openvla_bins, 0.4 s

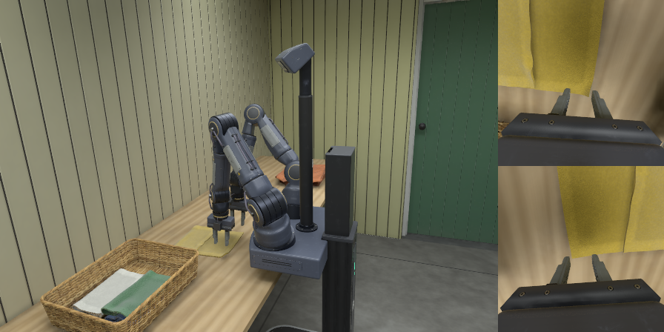R -56 274 1753, -1 95 30, -95 -11 31, 41. L -121 332 1570, -1 95 32, 95 11 -30, 41. Base. Camera 1612, -5 -96 -28

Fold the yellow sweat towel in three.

136 133 126 127 129 127 96 136 133 127 124 129 127 95 128 128 128
